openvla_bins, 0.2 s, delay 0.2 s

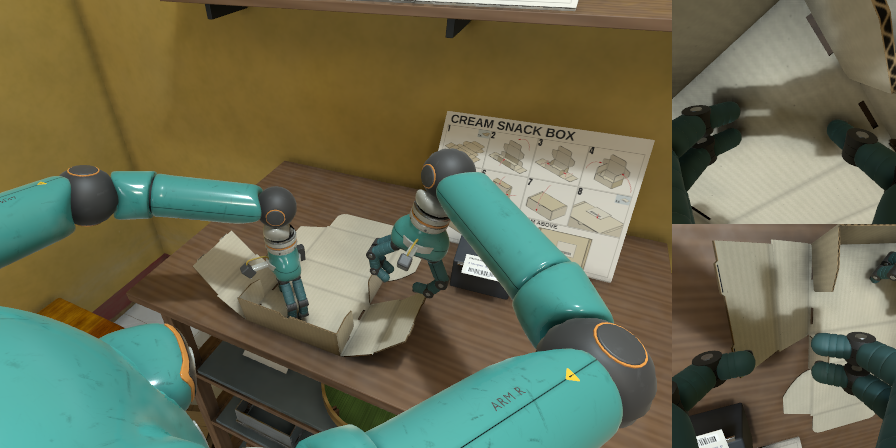R 111 102 755, -18 73 66, -88 -42 22, 39, tips 0 -29 129, 12 27 130, -12 27 130. L -96 159 904, 4 81 59, -40 -53 75, 66, tips 0 42 141, 12 -41 142, -12 -41 142. Base. Camera 676, -4 -80 -59

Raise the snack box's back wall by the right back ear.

121 118 158 124 133 121 63 128 128 128 128 127 128 128 127 128 128 128 128 128 128 128 130 128 128 128 128 128 128 128 128 128 128 128 128
